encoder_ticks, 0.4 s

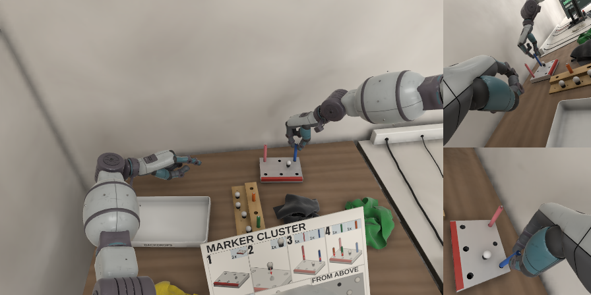R joints 101 37 -118 72 94 -23 4, 861 -208 110, 0 0 -100, 85 53 0, 0, tips 21 44 153, 24 71 155, 9 55 79. L joints 55 26 -16 54 96 -77 -83, 824 250 121, 16 -47 -87, -27 83 -49, 0, tips 44 -96 117, 40 -136 150, 8 -50 80. Torso joints 531. Base. Camera 28 240 931, 73 -14 -66, -24 -97 -6
3197,2467,707,2864,3120,1786,2093,0,21,44,153,24,71,155,9,55,79,2670,2344,1868,2666,3135,1177,1104,0,44,-96,117,40,-136,150,8,-50,80,531,0,0,2048

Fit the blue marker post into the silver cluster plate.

3193,2465,710,2857,3122,1785,2088,1,22,56,150,26,59,151,9,55,79,2670,2344,1868,2666,3135,1177,1103,0,44,-95,117,40,-136,150,8,-50,80,531,0,0,2048
